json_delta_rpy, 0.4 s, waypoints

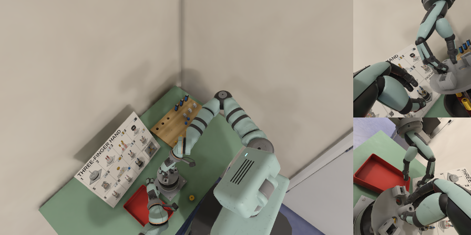R 385 -32 979, 0 0 -100, 49 87 0, 9, tips 13 28 104, 20 50 105, 5 51 105. L 407 51 972, 29 -47 -83, -79 37 -49, 24, tips 13 -21 104, 18 -58 105, 4 -58 105. Base. Camera 130 259 2086, 30 -44 -85, -84 -54 -1

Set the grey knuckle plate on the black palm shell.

{"right": {"position": {"x": -0.5, "y": -0.8, "z": -6.6}, "rotation": {"roll": 0.2, "pitch": 0.0, "yaw": -0.1}, "grip": 0.00, "thumb": {"thumb_x": 1.0, "thumb_y": 12.8, "thumb_z": -4.2}, "index": {"index_x": -1.2, "index_y": -6.8, "index_z": -2.4}, "middle": {"middle_x": -0.2, "middle_y": -6.5, "middle_z": -2.7}}, "left": {"position": {"x": -0.2, "y": -0.6, "z": 0.0}, "rotation": {"roll": 0.1, "pitch": 0.0, "yaw": 0.0}, "thumb": {"thumb_x": 0.4, "thumb_y": 0.1, "thumb_z": -0.3}, "index": {"index_x": -0.1, "index_y": 0.2, "index_z": 0.8}, "middle": {"middle_x": 0.0, "middle_y": -0.1, "middle_z": 0.1}}}
